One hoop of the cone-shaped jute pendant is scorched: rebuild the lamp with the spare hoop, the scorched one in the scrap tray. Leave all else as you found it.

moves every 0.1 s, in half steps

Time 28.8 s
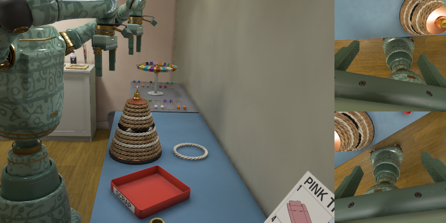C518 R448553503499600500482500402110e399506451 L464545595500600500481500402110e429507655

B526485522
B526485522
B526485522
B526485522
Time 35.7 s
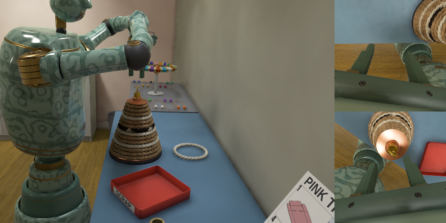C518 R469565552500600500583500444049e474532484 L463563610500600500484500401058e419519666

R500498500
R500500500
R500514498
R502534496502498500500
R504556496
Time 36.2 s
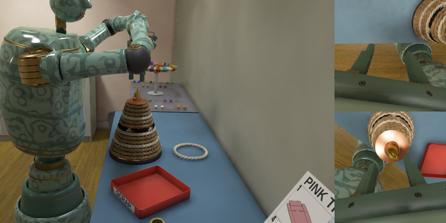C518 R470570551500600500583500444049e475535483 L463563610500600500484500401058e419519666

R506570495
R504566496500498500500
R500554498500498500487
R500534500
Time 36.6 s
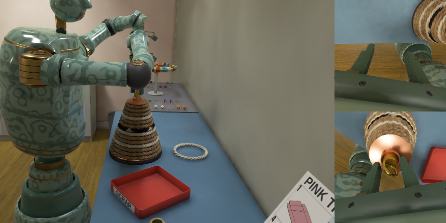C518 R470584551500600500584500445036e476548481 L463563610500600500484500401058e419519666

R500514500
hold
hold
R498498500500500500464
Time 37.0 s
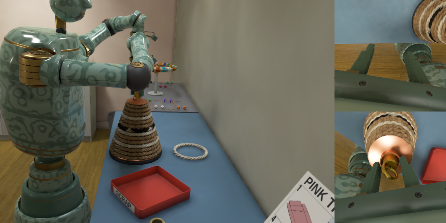C518 R470585551500600500584500445028e476549481 L463563610500600500484500401058e419519666

hold
hold
R498498500500486500500
R498498500500470500500e500498500
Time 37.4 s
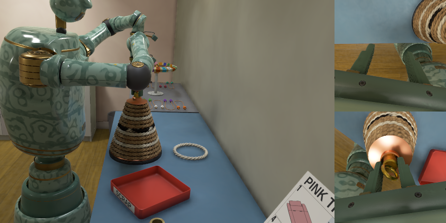C518 R470585551500600500586500449028e476549481 L463563610500600500484500401058e419519666

R500498500500452500500
R498498500500434500500
R498498500500416498500
R498498500500404498500
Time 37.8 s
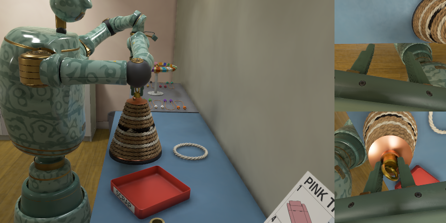C518 R470584551499600501600501505028e476546480 L463563610500600500484500401058e419519666

R498498500498398498500
R498498500498396498500
R498498500498398498500
R498498500500398498500e498480498
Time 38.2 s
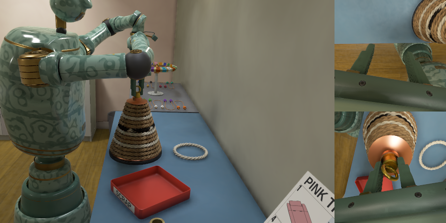C518 R470584551499600500574500567028e476539479 L463563610500600500484500401058e419519666

R498498498500396500500
R498498498498396500500
R498498498498398498500
R498498498498398498500
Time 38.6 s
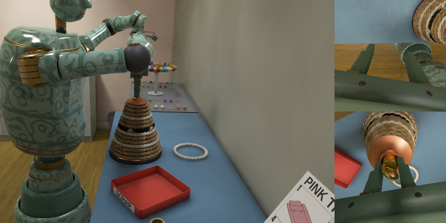C518 R470584551500600500494500600028e475534479 L463563610500600500484500401058e419519666

R498500498498396500500
R498500498498396500500
R498500498498396500500
R498500498498398498500e496484502
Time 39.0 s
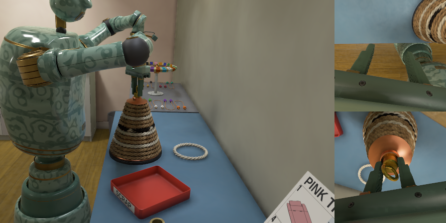C518 R470584551499600500424499565028e474529478 L463563610500600500484500401058e419519666

R498500498498398498500
R498500498498396498500
R498500498498396498500
R498500498498396498500
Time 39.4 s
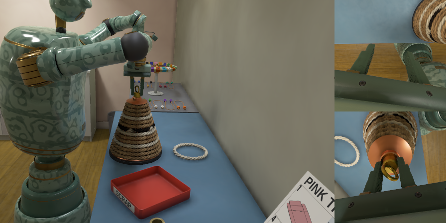C518 R470584551500600500400500491028e473525479 L463563610500600500484500401058e419519666

R498500498498398498500
R498500498498398498500
R498500498498396498500e498492500
R498500498500396500500
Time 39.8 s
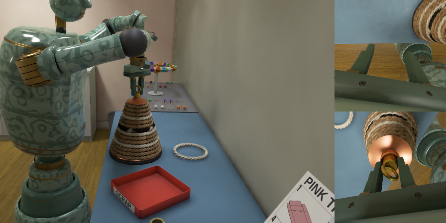C518 R470584551500600500437500423028e472522479 L463563610500600500484500401058e419519666

R498500498500396500500
R498500498500396500500
R498500498498398500500
R498500498498398498500
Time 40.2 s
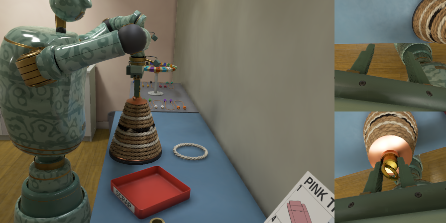C518 R470584551500600500510500401028e471519479 L463563610500600500484500401058e419519666

R498500498500396500500
R498500498498398500500
R498500498498406500500
R498500498498420500500
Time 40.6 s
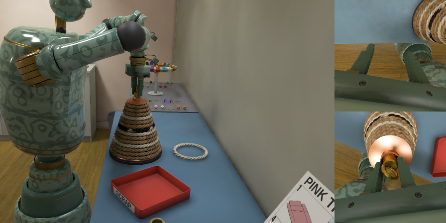C518 R470584551500600501575501434028e470517479 L463563610500600500484500401058e419519666

R498500500498452498500
hold
R498500498500498500500
hold
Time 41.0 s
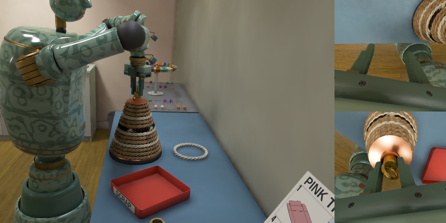C518 R470584551500600501583501445028e470517479 L463563610500600500484500401058e419519666

hold
hold
R498500500498500498514
hold
R498500500500500500500
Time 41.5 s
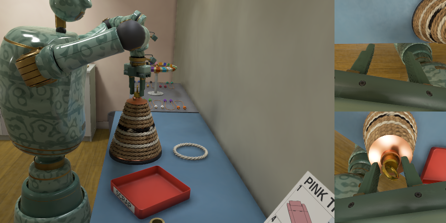C518 R470584551500600500584500445042e470517479 L463563610500600500484500401058e419519666

hold
R500498498500504500500
R500498498500530500500
R500498500500564500500
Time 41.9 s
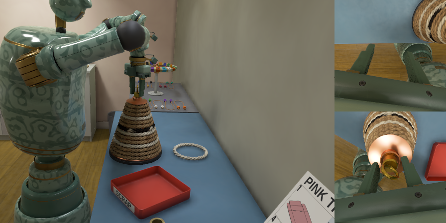C518 R470584551500600500573500432042e470517479 L463563610500600500484500401058e419519666

R500500500500588500500e504510500
R498500500500598500500
R498500500502604500500
R500500500502606498500
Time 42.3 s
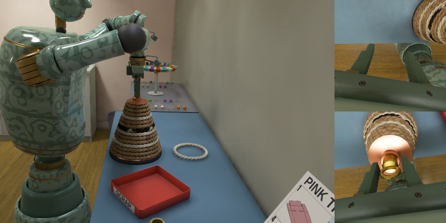C518 R470584551500600500506500400042e471519479 L463563610500600500484500401058e419519666

R500498498500604500500
R498498500500604500500e506516499
R498500500502606500500
R498500500502606500500
